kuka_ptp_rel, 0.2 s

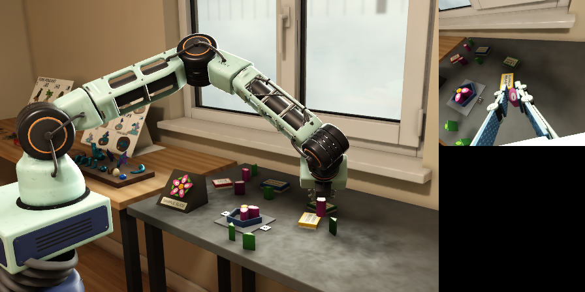R joints 21 68 -58 87 102 95 46, 527 -357 927, 66 39 -64, 51 -86 0, 18. Torso joints 367. Base. Camera -394 -876 1343, 71 65 -27, 67 -74 -4

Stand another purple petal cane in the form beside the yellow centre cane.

PTP_REL {A1 -0.05, A2 -0.02, A3 -0.01, A4 0.05, A5 0.00, A6 -0.02, A7 -0.01}
GRIP(0.0)
SET_base({forward 0.1, left 10.0, turn_left 0.00})
